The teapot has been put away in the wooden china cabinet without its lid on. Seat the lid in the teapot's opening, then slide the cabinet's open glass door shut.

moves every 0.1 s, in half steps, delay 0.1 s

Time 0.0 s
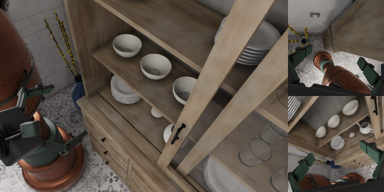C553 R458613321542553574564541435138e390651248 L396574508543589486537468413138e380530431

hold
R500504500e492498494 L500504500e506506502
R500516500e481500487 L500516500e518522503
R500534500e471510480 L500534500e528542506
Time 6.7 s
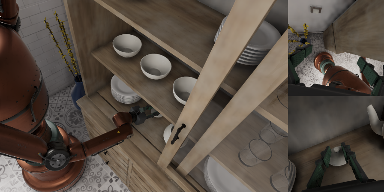C553 R542750414579532552554500416036e424714325 L396599508543589486537468413138e392559434

R500500500
hold
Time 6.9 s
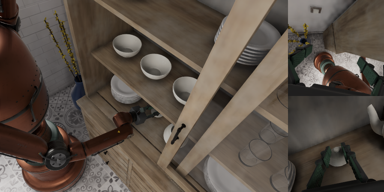C553 R543750414579532552554500416035e424714325 L396599508543589486537468413138e392559434

hold
hold
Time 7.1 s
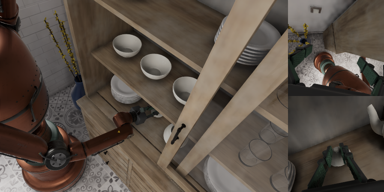C553 R543750414579532552554500416022e424714325 L396599508543589486537468413138e392559434

hold
hold
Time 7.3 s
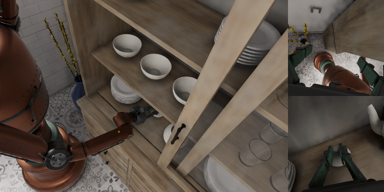C553 R543750414579532552554500416019e424714325 L396599508543589486537468413138e392559434

hold
hold
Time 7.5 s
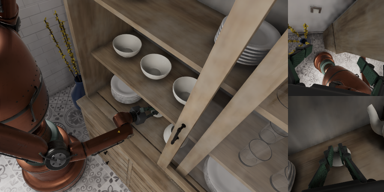C553 R543750414579532552554500416018e424714325 L396599508543589486537468413138e392559434

hold
R491476490
R483448479e477524475
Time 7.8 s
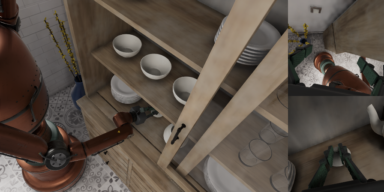C553 R543750414579532552554500416018e424714325 L396599508543589486537468413138e392559434

R478414459500502500500e468528458
R479394439500504500500e471522444
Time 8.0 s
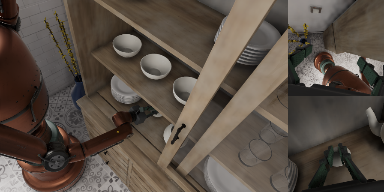C553 R541746413579532552554500416018e422715324 L396599508543589486537468413138e392559434

R489388414500506500500
R500394400500508500500
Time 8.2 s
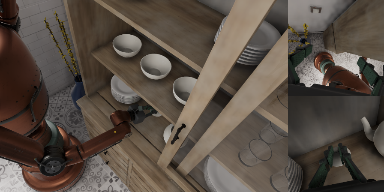C553 R539738408580533551554500416018e420718320 L396599508543589486537468413138e392559434

R514402389500510498500
R518410387500510498500
